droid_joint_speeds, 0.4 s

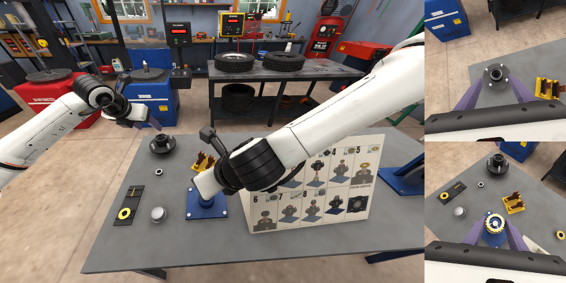R joints 123 18 -121 132 -119 50 93, 400 7 962, 47 31 -83, 55 -83 0, 53. L joints 65 42 -52 95 -127 82 33, 637 235 989, 57 -9 -82, -15 -99 0, 74. Torso joints 362. Base. Camera 153 -4 1337, 74 -3 -67, -5 -100 0

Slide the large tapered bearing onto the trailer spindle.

[-0.40, -0.13, -0.21, -0.08, -0.59, 0.08, 0.31, 0.63, 0.00, 0.00, 0.00, 0.00, 0.00, 0.00, 0.00, 0.42, 0.001, 0.000, 0.000, 0.000]
